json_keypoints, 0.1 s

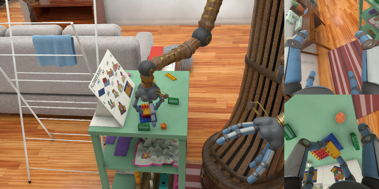R 633 -152 836, -4 -13 -99, 97 -23 -1, 59, tips 0 -40 178, 117 0 177, 0 39 178, -116 0 177. L 590 492 1042, 71 -27 -65, -29 -95 8, 195, tips 0 110 179, 110 0 179, 0 -110 179, -110 0 179. Base. Camera 1195 1073 1869, -33 -75 -57, -90 44 -7
{"right": {"points": [638.7, -136.4, 954.4, 594.8, -143.2, 836.1, 672.0, -161.8, 835.2], "thumb": [0.0, -40.0, 178.1], "index": [117.3, 0.0, 176.8], "middle": [-0.2, 39.0, 178.3], "ring": [-115.7, 0.4, 177.3]}, "left": {"points": [504.4, 523.5, 1119.9, 558.7, 388.9, 1049.7, 620.5, 594.6, 1033.4], "thumb": [0.0, 109.7, 178.8], "index": [109.8, 0.0, 178.8], "middle": [0.0, -109.8, 178.8], "ring": [-109.8, 0.0, 178.8]}, "base": [0.0, 0.0, 0.000]}

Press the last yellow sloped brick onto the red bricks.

{"right": {"points": [641.0, -134.8, 942.5, 605.6, -142.6, 823.7, 668.2, -157.4, 823.4], "thumb": [0.0, -33.6, 176.0], "index": [116.8, 0.0, 177.0], "middle": [0.3, 28.1, 174.2], "ring": [-115.7, 0.4, 177.4]}, "left": {"points": [504.0, 523.5, 1120.2, 558.2, 388.7, 1050.2, 620.2, 594.3, 1033.6]}, "base": [-0.1, 0.0, 0.000]}
